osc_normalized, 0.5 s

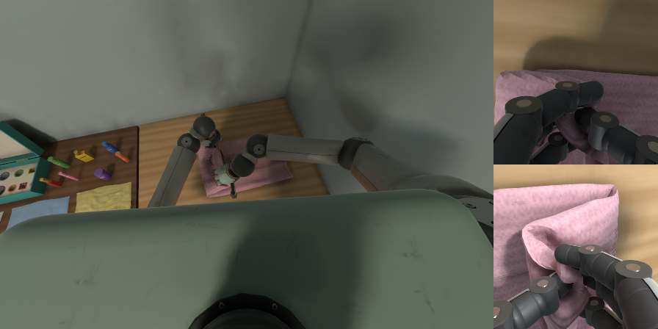R 358 89 96, 14 42 -90, -23 90 38, 0, tips 0 -11 142, 23 -6 143, 0 7 149, -23 -5 143. L 550 132 97, 33 6 -94, 18 -98 0, 0, tips 0 8 142, 23 11 141, 0 -9 149, -23 6 144. Base. Head -4 66. Camera 114 -4 787, 40 -3 -91, -7 -100 0

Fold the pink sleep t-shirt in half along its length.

[0.045, -0.224, -0.018, -0.056, 0.009, -0.003, 0.99, 0.000, 0.000, 0.000, 0.000, 0.000, 0.000, 0.000, 0.000, 0.000, 0.000, 0.000, 0.000, 0.071, -0.368, -0.036, 0.000, 0.000, 0.000, 1.00, 0.000, 0.000, 0.000, 0.000, 0.000, 0.000, 0.000, 0.000, 0.000, 0.000, 0.000, 0.000, 0.000, 0.001, 0.001, 0.000, 0.000]
